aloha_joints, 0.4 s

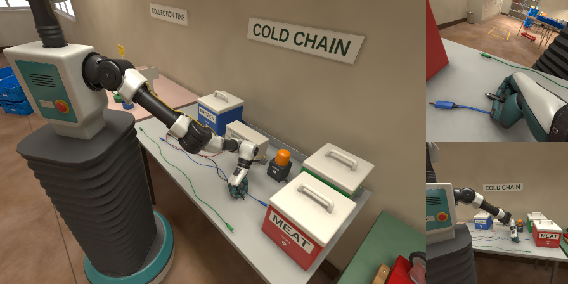R joints -16 55 59 58 -101 -158, 33 -658 -3, -25 -28 -93, -74 67 0, 2, tips 18 33 106, 19 56 108, 6 44 74, -10 40 66, -21 39 59. Torso joints 447. Base. Camera -613 -629 771, 79 14 -60, 20 -98 4
[-0.272, 0.968, 1.028, 1.010, -1.755, -2.761, 0.02, 0.018, 0.033, 0.106, 0.019, 0.056, 0.108, 0.006, 0.044, 0.074, -0.010, 0.040, 0.066, -0.021, 0.039, 0.059, 0.447, 0.000, 0.000, 0.000]

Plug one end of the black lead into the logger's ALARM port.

[-0.310, 0.997, 1.070, 1.054, -1.754, -2.736, 0.00, 0.019, 0.046, 0.099, 0.021, 0.043, 0.100, 0.006, 0.044, 0.069, -0.010, 0.040, 0.061, -0.020, 0.040, 0.055, 0.447, 0.000, 0.000, 0.000]
